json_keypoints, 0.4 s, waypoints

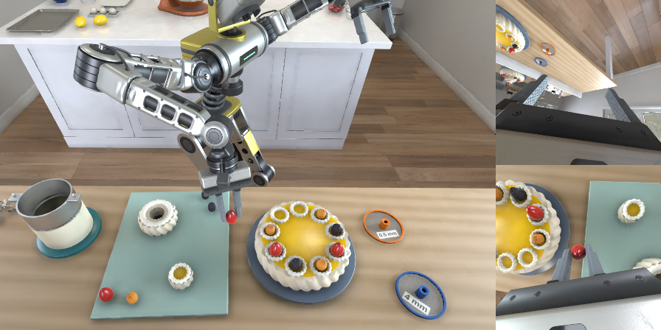R 354 -488 118, 28 -24 -93, -64 -77 0, 27. L 481 105 385, 56 -26 -79, 42 91 0, 110. Camera 599 -831 692, -36 62 -70, 86 51 1
{"right": {"points": [320.2, -459.6, 229.9, 369.3, -470.1, 118.4, 339.1, -506.4, 118.5]}, "left": {"points": [413.0, 135.7, 479.3, 507.8, 163.8, 385.2, 453.2, 45.8, 384.9]}}

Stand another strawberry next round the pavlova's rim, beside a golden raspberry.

{"right": {"points": [415.1, -357.5, 247.4, 465.5, -350.6, 136.3, 449.8, -394.0, 136.1]}, "left": {"points": [413.2, 135.7, 479.2, 507.8, 163.9, 385.1, 453.5, 45.8, 384.8]}}
